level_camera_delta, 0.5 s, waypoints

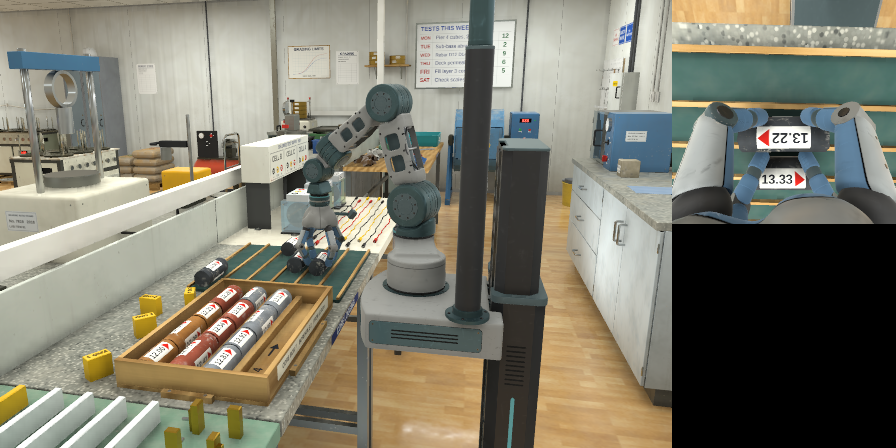R -50 488 1575, 0 100 0, -84 0 -54, 63, tips 0 -41 158, 42 0 158, 0 42 158, -42 0 158. Base. Camera 537, 0 24 97, 100 1 0

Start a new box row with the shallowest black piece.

R500489500500500500476t500528488i458500480m500458480r541500481 B500500500
